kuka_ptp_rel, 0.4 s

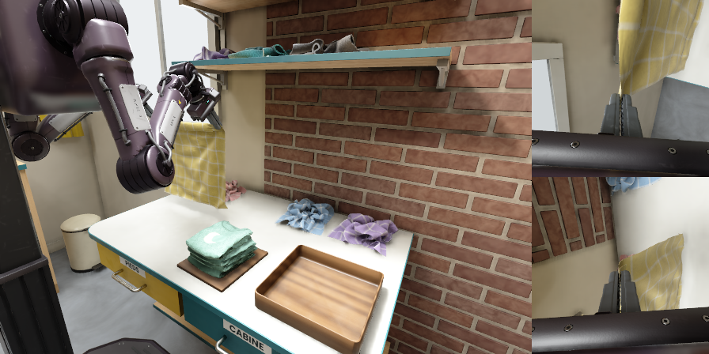R joints -2 20 -21 137 14 -91 -75, 473 -167 398, 65 0 -76, -76 0 -65, 2. L joints -8 5 -4 139 -8 -90 -76, 471 198 400, 65 0 -76, -76 0 -65, 2. Torso joints 944. Base. Camera -233 -839 530, 79 52 -32, 55 -83 1

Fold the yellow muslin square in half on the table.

R: PTP_REL {A1 -0.16, A2 -0.91, A3 0.63, A4 -0.27, A5 0.03, A6 -0.01, A7 -1.03}
R: GRIP(0.0)
L: PTP_REL {A1 0.25, A2 0.30, A3 -0.27, A4 -0.20, A5 -0.01, A6 -0.08, A7 0.38}
L: GRIP(0.0)
SET_base({forward -0.3, left 0.8, turn_left 0.02})
